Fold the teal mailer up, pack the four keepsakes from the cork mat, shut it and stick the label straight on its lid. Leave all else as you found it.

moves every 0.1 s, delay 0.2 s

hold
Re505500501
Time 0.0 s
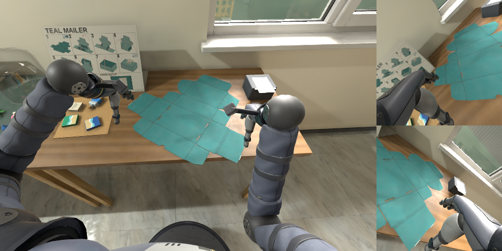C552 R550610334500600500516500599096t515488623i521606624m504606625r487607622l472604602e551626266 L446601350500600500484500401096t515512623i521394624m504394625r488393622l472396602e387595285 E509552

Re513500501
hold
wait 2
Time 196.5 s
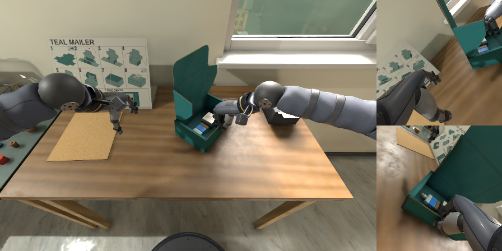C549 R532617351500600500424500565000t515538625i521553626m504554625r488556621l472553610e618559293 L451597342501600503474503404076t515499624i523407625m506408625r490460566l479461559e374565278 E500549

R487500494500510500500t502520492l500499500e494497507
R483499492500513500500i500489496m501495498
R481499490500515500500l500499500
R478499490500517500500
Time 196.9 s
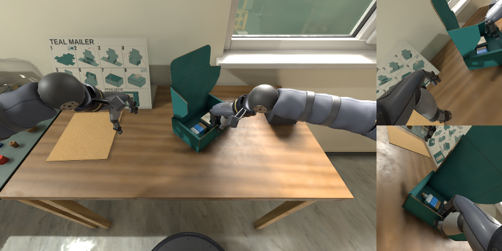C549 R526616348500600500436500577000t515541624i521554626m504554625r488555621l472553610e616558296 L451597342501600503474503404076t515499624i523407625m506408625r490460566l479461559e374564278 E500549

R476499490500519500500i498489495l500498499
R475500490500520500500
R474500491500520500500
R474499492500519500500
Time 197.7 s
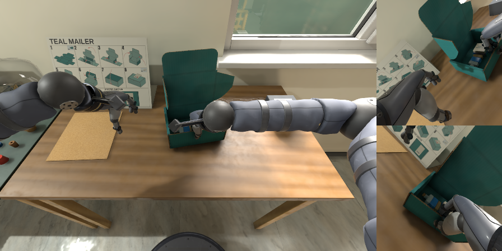C549 R507616341500600500483500598000t515541624i520554625m504553625r488554621l472552609e592564312 L451597342501600503474503404076t515499624i523407625m506408625r490460566l479461559e374564278 E500549

R486499497500510500500
R490499498500507500500
R494500499500504500500
R498500499500502500500
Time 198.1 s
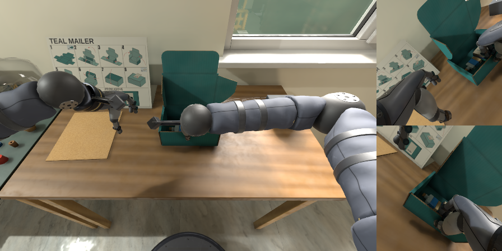C549 R500616339500600500498500600000t515541624i520554625m504553625r488554621l472552609e582564316 L451596342501600503474503404076t515499624i523407625m506408625r490460566l479461559e374564278 E500549

R499500499500501500500
hold
R500499500
hold
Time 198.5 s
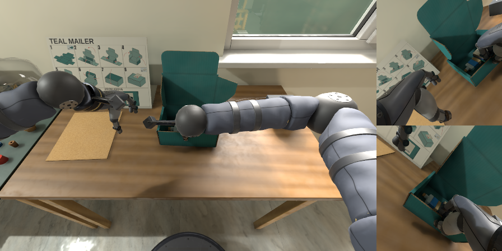C549 R499616339500600500500500600000t515541624i520554625m504553625r488554621l472552609e581565316 L451596342501600503474503404076t515499624i523407625m506408625r490460566l479461559e374564278 E500549

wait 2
Rt501509497i500494498m500498499
Rt500501500i500499500m500499500l499500500
Rt500499500i500502500m500502500r500502500l500502500
Rt500498500i500503500m500503500r500503500
Rt500497500i500504500m500504500r500505500l500505500
Rt500492500i500508500m500508500r500508500l499510500
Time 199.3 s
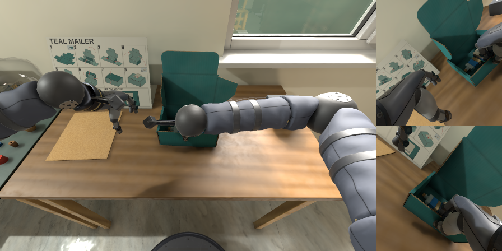C549 R499616339500600500500500600003t515538624i520556626m504556625r488556621l472554609e581564316 L451596342501600503474503404076t515499624i523407625m506408625r490460566l479461559e374564278 E500549

Rt500487500i500512500m500513500r500513501l500516500
Rr500510501
Ri501506500l500509500
Rl501503500
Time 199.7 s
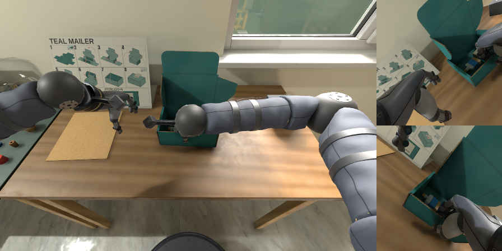C549 R499616339500600500501500600027t515526624i520568626m504568625r488569621l472570609e581564316 L451596342501600503474503404076t515499624i523407625m506408625r490460566l479461559e374564278 E500549

hold
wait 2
R500500499
R501499499
R501498498
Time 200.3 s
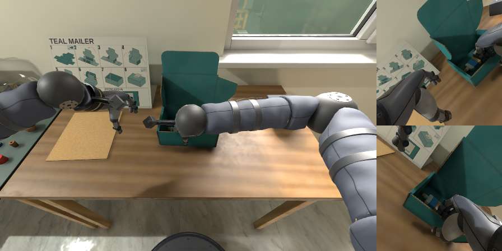C549 R499616339500600500501500600030t515525624i521569626m504569625r488569621l473571609e581564316 L451596342501600503474503404076t515499624i523407625m506408625r490460566l479461559e374564278 E500549

R505491498
R512480498
R522473499500500504500 L506500497500499500500
R533472500500500510500 L516501493500497500500
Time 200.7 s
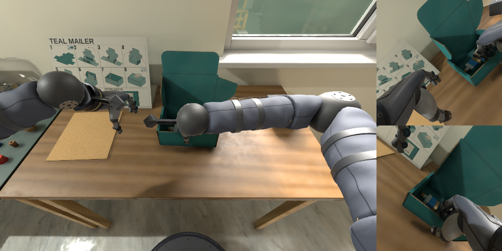C549 R503610338499600500500500600030t515525624i521569626m504569625r488569621l473571609e584562316 L451597342501600503474503404076t515499624i523407625m506408625r490460566l479461559e374564278 E500549

R544477501500501517500e566497466 L529501489500494500500
R553485502500501524500e581505445 L541502486500492500500
R556491504500501528500e582509428 L549503486500491501500
R556494507501501530500e569507419 L552504489500491501500
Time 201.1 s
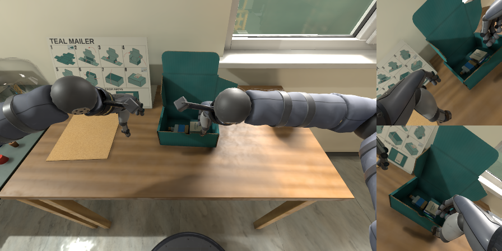C549 R519602339476597501501500600030t515525624i521569626m504569625r488569621l473571609e610562301 L462598338501600503481503402076t515499624i523407625m506408625r490460566l479461559e381567287 E500549

R554495513501501530500e553500421 L553504495500492500500
R552497520500501530500 L552505501500494500500
R545497522500502528500 L544505508500496500500e547503528
R537498521501502523500 L532505515e532499517
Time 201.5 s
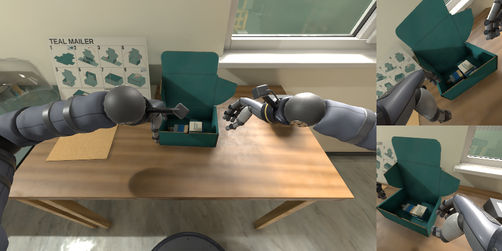C549 R540598344437578501503500600030t515525624i521569626m504569625r488569621l473571609e634562269 L484599336501600503493503400076t515499624i523407625m506408625r490460566l479461559e403571307 E500549

R530499519501502518500e505503483 L523505520
R524499516501501515500e502508490 L516506527
R517499511500501511500 L511507536
R511499507500501507500 L507506534
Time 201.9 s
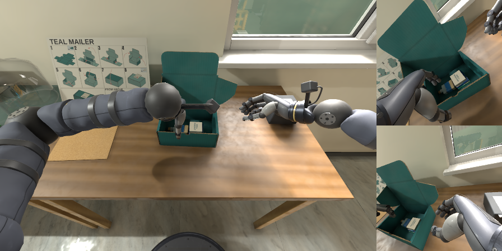C549 R553597352417556504505500600030t515525624i521569626m504569625r488569621l473571609e637563260 L496602344500600503495503400076t515499624i523407625m506408625r490460566l479461559e415571313 E500549

R505500503500500504500 L503504522
R502500501 L501501509
L499500502501500500500
hold
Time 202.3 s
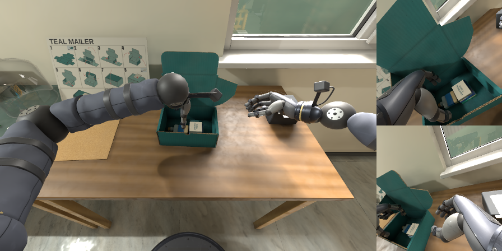C549 R557597354414550504505500600030t515525624i521569626m504569625r488569621l473571609e637565259 L498604355500600503495503400076t515499624i523407625m506408625r490460566l479461559e418571314 E500549

L500500500
hold
R499500508 L499512501
R497501522 L497533502
R495503537 L496545504
